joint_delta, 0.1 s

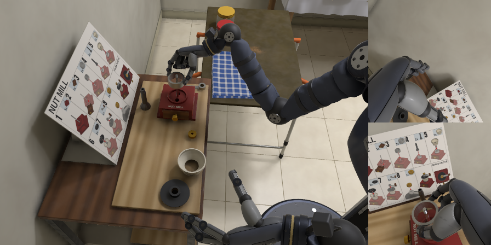R joints 27 13 37 106 28 -90 28, 575 -426 169, 46 54 -71, 76 -65 0, 36, tips 15 11 125, 15 78 125, 6 45 63, -10 43 56, -22 41 51. L joints 34 20 -15 137 23 -84 119, 535 100 362, 54 -84 -9, -79 -54 29, 96, tips 15 12 123, 21 -106 124, 4 -106 125, -13 -107 122, -28 -104 102. Torso joints 710. Base. Camera 598 330 900, -4 -60 -80, -100 7 -1

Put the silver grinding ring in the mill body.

R450500493482524563494485t501511500i501489499m500500500r500500500l500500500 L500500500501500500500500
